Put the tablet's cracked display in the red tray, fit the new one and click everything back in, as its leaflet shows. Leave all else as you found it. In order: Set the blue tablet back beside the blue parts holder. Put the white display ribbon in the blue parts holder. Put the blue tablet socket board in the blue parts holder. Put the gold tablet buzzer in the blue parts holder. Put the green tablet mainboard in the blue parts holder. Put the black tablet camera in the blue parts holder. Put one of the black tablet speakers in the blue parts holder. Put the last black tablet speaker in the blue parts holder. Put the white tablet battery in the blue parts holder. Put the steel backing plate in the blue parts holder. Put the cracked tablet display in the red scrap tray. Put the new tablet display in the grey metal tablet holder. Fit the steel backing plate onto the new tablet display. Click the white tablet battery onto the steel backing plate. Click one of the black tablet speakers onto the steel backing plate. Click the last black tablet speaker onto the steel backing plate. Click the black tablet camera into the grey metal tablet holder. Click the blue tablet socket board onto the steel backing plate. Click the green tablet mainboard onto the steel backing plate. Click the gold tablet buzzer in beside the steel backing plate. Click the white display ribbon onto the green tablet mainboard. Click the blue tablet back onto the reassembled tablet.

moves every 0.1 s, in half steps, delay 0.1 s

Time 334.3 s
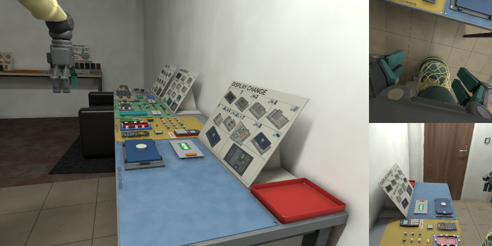C517 R395533451500600500523500403112e379434340

hold
B505500500
B518500500
B532500500
B543500500
B549500500
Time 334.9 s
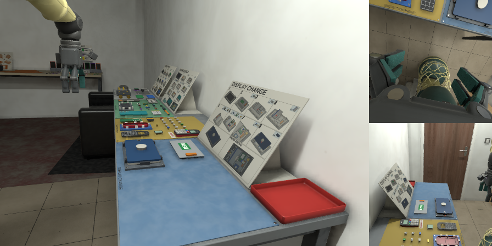C517 R408533454500600500523500403112e391434343

B547500500
B539500500
B525500500
hold
hold
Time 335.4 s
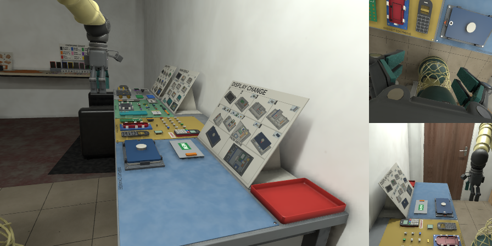C517 R424533458500600500523500403112e407434346

hold
hold
hold
hold
hold
